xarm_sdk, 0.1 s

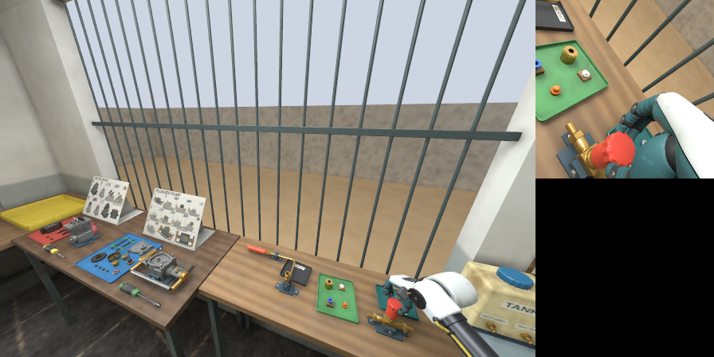R 476 -475 125, -1 -1 -100, 100 0 -1, 34, tips 16 22 124, 24 71 126, 6 71 125, -10 41 57, -21 41 52. Base. Camera 88 -14 735, 93 -7 -35, -7 -100 0
arm.set_servo_cartesian([476.2, -474.6, 125.1, -179.5, 0.7, 90.0])
arm.set_gripper_position(301)
arm.move_thumb(15.8, 21.9, 124.5)
arm.move_index(23.9, 70.9, 125.5)
arm.move_middle(5.8, 71.0, 125.4)
arm.move_ring(-9.5, 41.2, 56.7)
arm.move_little(-21.4, 40.7, 51.7)
base.move(0.0, 0.0, 0.0)

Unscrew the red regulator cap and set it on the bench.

arm.set_servo_cartesian([476.2, -475.6, 128.1, -179.6, 0.1, 113.5])
arm.set_gripper_position(168)
arm.move_thumb(15.7, 45.6, 118.4)
arm.move_index(22.8, 58.1, 122.7)
arm.move_middle(5.9, 59.5, 122.1)
arm.move_ring(-10.5, 42.1, 55.7)
arm.move_little(-21.1, 40.9, 51.6)
base.move(-0.2, 0.1, 0.0)
